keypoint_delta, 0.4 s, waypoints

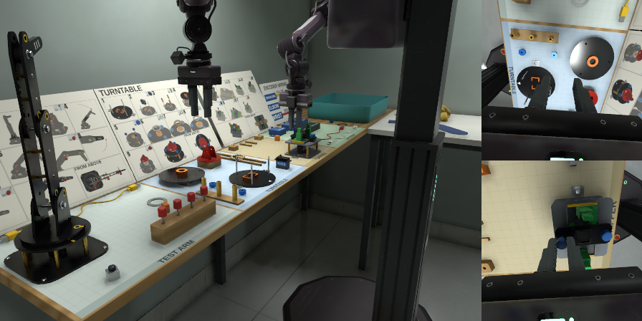R 194 290 1322, 0 100 1, 84 1 -55, 15. L -108 173 981, 1 100 0, -83 1 55, 34. Base. Camera 387, 0 30 95, 100 1 0

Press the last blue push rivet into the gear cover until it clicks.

R500506500512500491488499507 L500500500500500500500500500 B500500500
